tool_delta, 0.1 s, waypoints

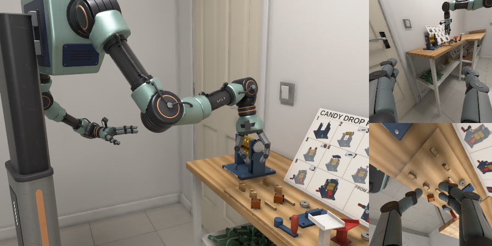R 227 361 988, 15 97 -17, 93 -20 -31, 31, tips 0 -25 146, 12 24 147, -12 24 147. L -288 408 1464, 90 2 -43, -42 19 -89, 126, tips 0 75 145, 12 -74 147, -12 -74 147. Base. Camera 1339, 0 23 97, 100 2 0

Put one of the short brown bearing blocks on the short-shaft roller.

R485525511509497560501t500500500i500500500m500500501 L500500499500499502500 B500500500
